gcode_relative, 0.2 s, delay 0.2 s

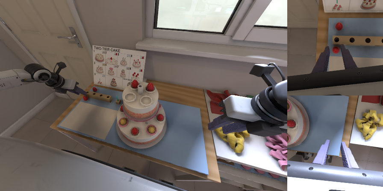R 347 -199 225, 18 0 -98, -1 -100 0, 36. L 457 533 90, 42 7 -91, 16 -99 0, 36. Base. Camera 146 20 554, 64 17 -75, 26 -97 0

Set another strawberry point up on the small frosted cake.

T2 G91 G1 X0.3 Y0.1 Z-0.9
